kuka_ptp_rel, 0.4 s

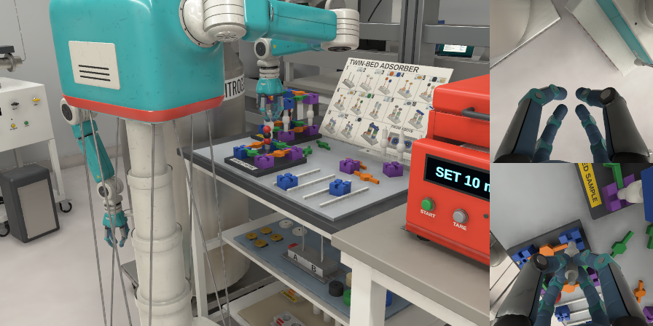R joints 72 41 -81 108 -103 79 -16, 391 -122 992, -1 1 -100, 13 -99 -1, 10, tips 0 -11 123, 12 0 122, 0 12 122, -12 0 122. L joints 6 30 -89 50 -163 21 -15, 82 341 532, 0 0 -100, 0 -100 0, 20, tips 0 17 123, 17 0 123, 0 -17 123, -17 0 123. Torso joints 590. Base. Camera -755 -1005 1361, 71 62 -34, 64 -76 -4

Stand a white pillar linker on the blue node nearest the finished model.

R: PTP_REL {A1 -0.88, A2 -0.56, A3 -0.63, A4 -0.85, A5 -1.06, A6 -0.75, A7 -0.26}
R: GRIP(0.0)
R: SET_thumb({thumb_x 0.0, thumb_y 0.0, thumb_z -0.2})
R: SET_index({index_x -1.0, index_y 0.0, index_z -0.2})
R: SET_middle({middle_x 0.0, middle_y 0.0, middle_z -1.0})
R: SET_ring({ring_x 0.1, ring_y 0.0, ring_z -0.2})
L: PTP_REL {A1 0.03, A2 0.01, A3 -0.03, A4 0.02, A5 0.06, A6 0.02, A7 -0.02}
